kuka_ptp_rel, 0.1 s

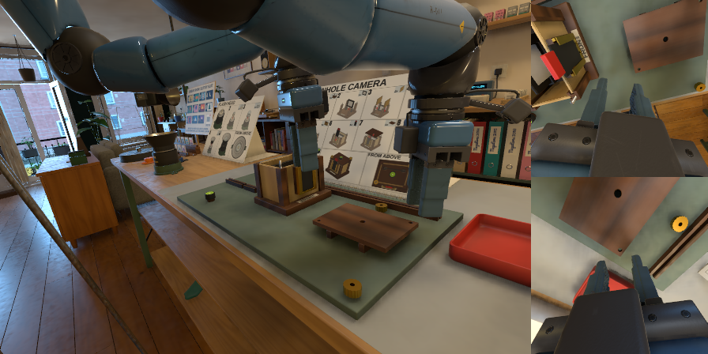R joints 1 20 69 2 -91 -137, 542 -219 68, -5 4 -100, 70 71 -1, 34. L joints -35 17 84 0 -99 8, 463 -54 131, 3 -2 -100, -45 -89 1, 34. Torso joints 821. Base. Camera 147 -376 240, 55 78 -28, 79 -60 -11

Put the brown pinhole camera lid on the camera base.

R: PTP_REL {A1 0.01, A2 -0.16, A3 -0.02, A4 0.02, A5 0.21, A6 -0.02}
L: PTP_REL {A1 -1.01, A2 -0.52, A3 -2.33, A4 0.17, A5 3.29, A6 -3.80}
